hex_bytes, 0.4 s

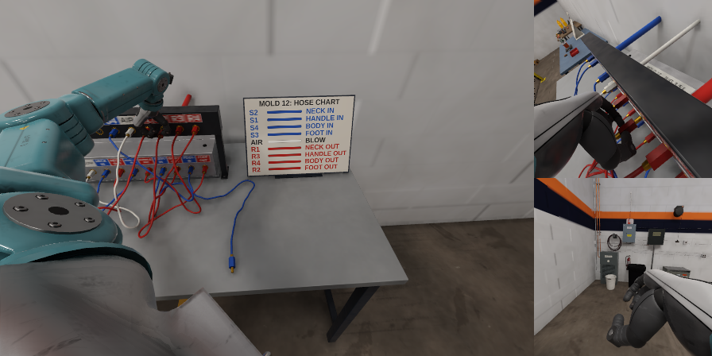R 589 383 -142, 30 71 64, 95 -26 -16, 16, tips 17 25 106, 17 69 108, 6 43 74. L -351 401 647, 24 95 19, 97 -24 0, 5, tips 18 -33 107, 18 -59 108, 6 -46 61. Base. Head 42 42. Camera 1449, 0 67 74, 100 0 0

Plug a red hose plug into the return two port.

800800800800800800D4C800800800800800800800800800832802809800800800FFF80080080080080080080080081B800800800800800
